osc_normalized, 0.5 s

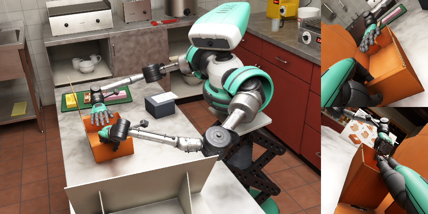R 596 -108 18, -5 55 -83, 13 83 54, 28, tips 50 105 74, 27 143 97, 4 154 102, -18 145 97, -40 124 84. L 607 103 58, 7 -26 -96, -18 95 -27, 2, tips 14 -33 125, 16 -55 125, 7 -45 61, -10 -43 56, -22 -41 51. Base. Camera 749 1283 842, -25 -85 -47, -95 32 -6

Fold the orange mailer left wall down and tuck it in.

[0.000, 0.000, 0.000, 0.000, 0.000, 0.000, 0.40, 0.000, 0.000, 0.000, 0.000, 0.000, 0.000, 0.000, 0.000, 0.000, 0.000, 0.000, 0.000, 0.004, -0.009, 0.015, -0.003, -0.001, -0.085, 0.000, 0.000, 0.000, 1.00, 0.000, 0.000, 0.000, -0.001, -0.006, 0.000, 0.001, 0.002, 0.007, 0.001, 0.008, 0.013, 0.000, 0.000, 0.000, 0.000, 0.000, 0.000]
